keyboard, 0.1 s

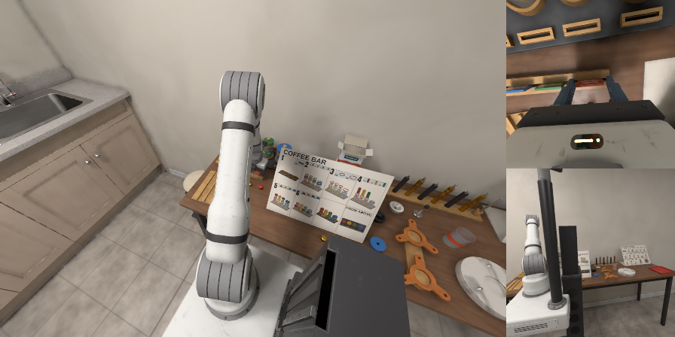R 23 720 646, 8 98 17, 89 0 -45, 59. Base. Head -66 47. Camera 757, 0 73 68, 100 0 0

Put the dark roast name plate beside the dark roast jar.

> x40
